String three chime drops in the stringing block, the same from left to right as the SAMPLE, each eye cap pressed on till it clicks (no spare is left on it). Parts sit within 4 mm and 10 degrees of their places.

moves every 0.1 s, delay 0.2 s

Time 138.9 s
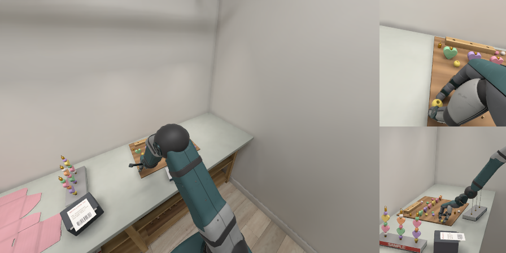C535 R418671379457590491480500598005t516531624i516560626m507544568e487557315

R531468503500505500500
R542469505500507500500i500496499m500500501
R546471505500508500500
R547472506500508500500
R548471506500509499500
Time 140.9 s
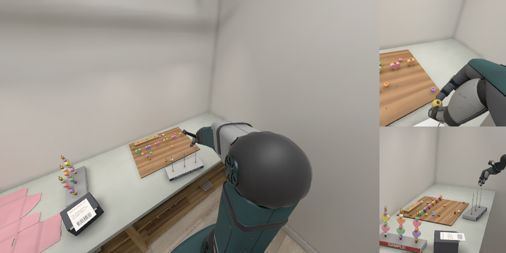C535 R506627388460590519543500590005t515531625i516560625m507544567e524535276

R510503501
Rt501505499i500496499
hold
Rm500500501
hold
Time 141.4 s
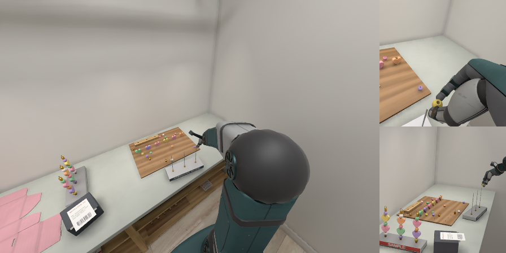C535 R513629389462590521548500588005t515531625i516560626m507544567e525535278

hold
R496501501500499500500
R493502501
R491503500500498500500
R491503500500498500500
R494504500
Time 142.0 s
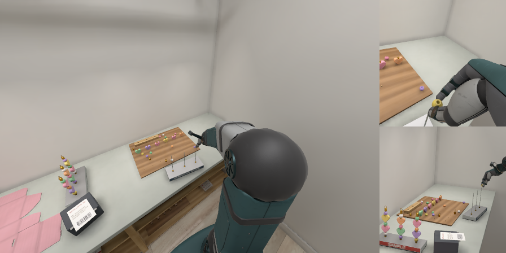C535 R512630389461590521547500588005t516531625i515560626m507544568e525535278

R497507500
R499515500
R500523500
R500533500
R500540500
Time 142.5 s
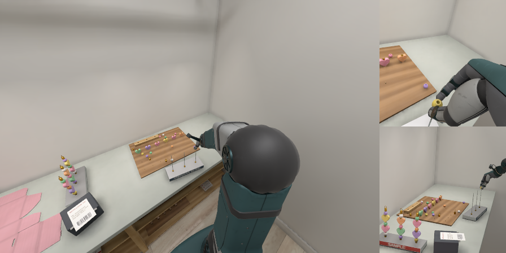C535 R510634390461590520545500589005t516532625i515560626m507544568e524535281

R500542500500500500500
R500542499
R500540499
R501536500
R501527500
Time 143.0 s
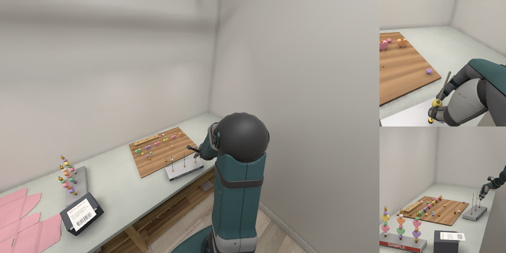C535 R510652389461590520545500589005t516532625i515560626m507544568e523538296

R501518499
R500508499
hold
R500500500
hold
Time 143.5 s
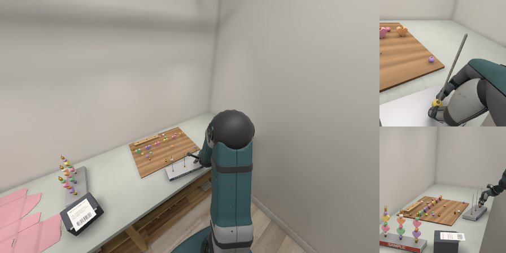C535 R510665389461590520545500589005t516532625i515560626m507544568e523543308

Rt501503499i501496499
Rt500501500i500499500
Rt500499500i500501500
Rt500497500i500503500
Rt500495500i500505500
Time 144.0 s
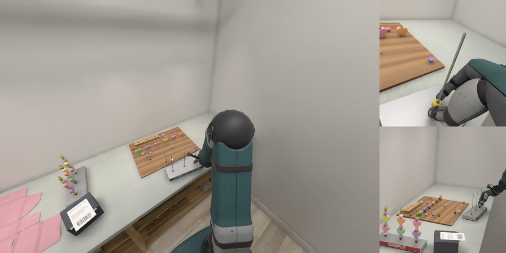C535 R510665389461590520545500589006t516531625i516561626m507544568e523543308

Rt500494500i500508500m500500502
Rt499496500i499505500m500499504
Rt500499500
Rm500499503
Rm499500502
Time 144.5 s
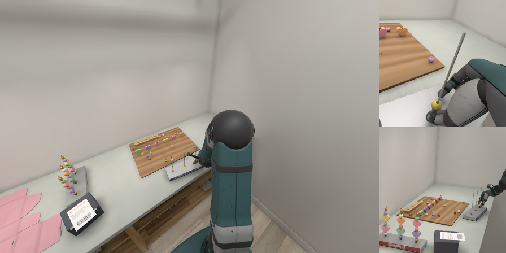C535 R510665389461590520545500589016t515525625i515568626m507543571e523543308

R500498500m499500502
R500486500
R500472500
R500457500m500501501
R500448500
R499442501
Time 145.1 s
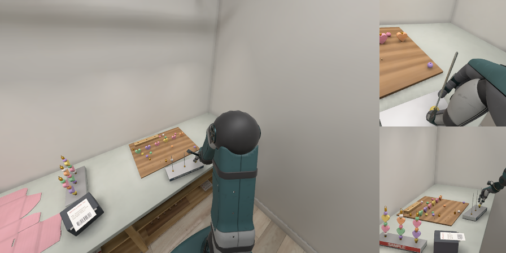C535 R510659389461590520545500589015t515525625i515568626m506543573e523540303

R496444502499498499500t500503499i501497499
R482458507498493497500t499502500i500498500
R467476513498488496500t500501500
R455496518498484494500
R450510519498482493500
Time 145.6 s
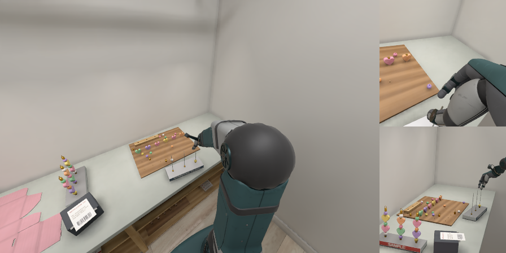C535 R505632391462591516540500592013t515527624i515567626m506544574e524535283

R447517519498482493500
R446519519499482493500
R445519519500482493500
R444519519500482493500
R444519518500482493500
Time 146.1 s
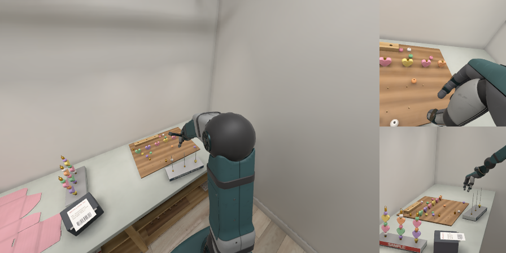C535 R481638400471596502510500600013t515527625i515567626m506544574e518539297

R445520518501482493500
R445520518502483493500
R445519518503483494500
R445519518503483494500
R445520518503483493500
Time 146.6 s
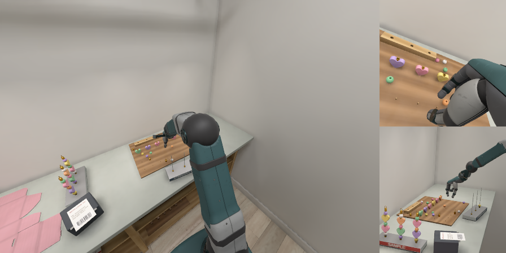C535 R455647410484599496478501598013t515527625i515567626m506544574e506549315

R445520518503483493500
R447519517504484494500
R455516514504487496500
R466513511503490497500
R481508506502494498500
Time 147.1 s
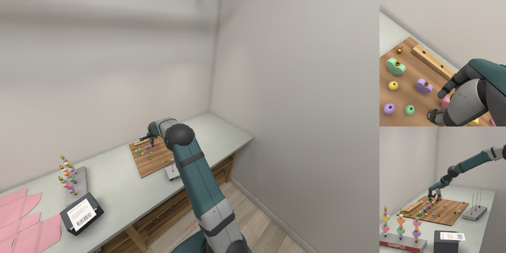C535 R428657419498600497451501587013t515527625i515567626m506544574e491565328

hold
hold
hold
R496505505
R492509509
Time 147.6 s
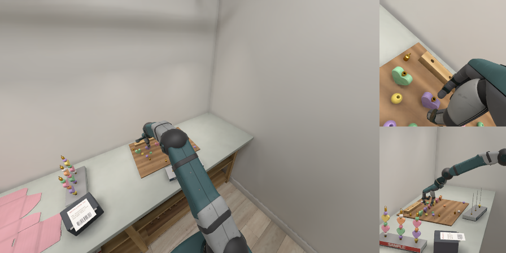C535 R422659421500600500445501583013t515527625i515567626m506544574e486573331

R493513509
R496514506
R498514503501500501500
R499513501
R500509500
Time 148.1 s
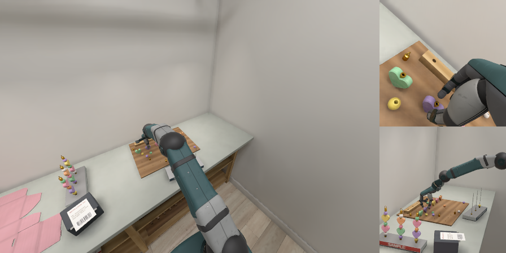C535 R419665425500600499445501583013t515527625i515567626m506544574e484579334

hold
hold
Rt500505500i501493500
hold
Rt500505500i501493500
Rt499505500i500493500
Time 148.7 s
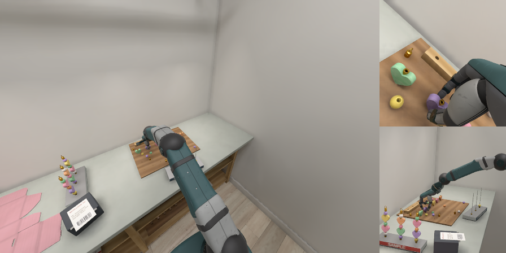C535 R419668425500600500445500584012t515528625i515566626m506544574e483580335

Rt499505500i500493500
Rt500501499i500495499
Rt501505498i501494497m500500499
Rt501506498i501494497m500500497
hold
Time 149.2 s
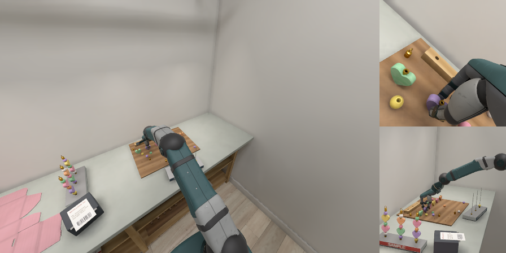C535 R419667425500600500445500584003t515533625i516557627m506544574e483580335

Rm500500497
Rm500500497
Rm500500497
hold
R500498500m500500497
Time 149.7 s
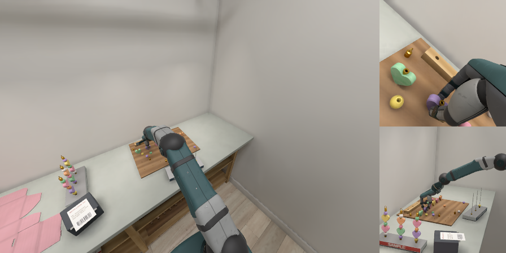C535 R419668425500600500445500584002t515533624i516557626m506544570e483580335

R500488500
R501477499
R506470498
R515470495500501500500
R529473490500503500500
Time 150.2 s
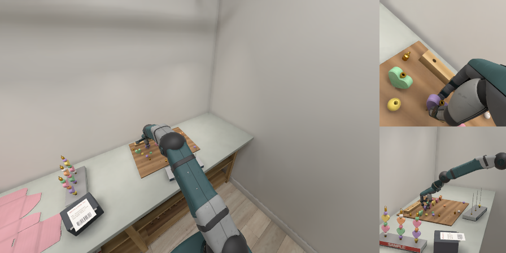C535 R419663425500600500445500584002t515533624i516557626m506544567e484578334

R542478485499505500500
R549481482499505500500
R550483482499505499500
R550483482499506499500
R551483482499506500500
